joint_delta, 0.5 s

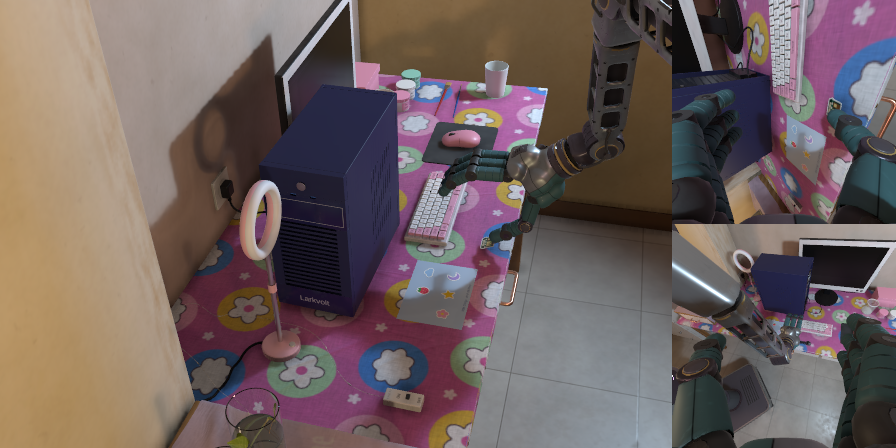R joints 27 16 -1 124 55 48 -41, 599 -204 1374, 37 73 -57, 86 -50 -8, 202, tips 0 -119 232, 37 116 235, 0 116 235, -37 116 235. L joints -23 95 -10 76 82 -53 -24, 786 65 868, 53 54 -65, -47 -46 -76, 157, tips 0 92 232, 37 -93 234, 0 -93 234, -37 -93 234. Torso joints 382. Camera -458 996 2009, 73 -33 -61, -46 -89 -7

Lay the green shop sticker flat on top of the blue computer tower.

Ri500500500m500500500 L495475503525502499499504t500504499i500500500m500500500r500500500
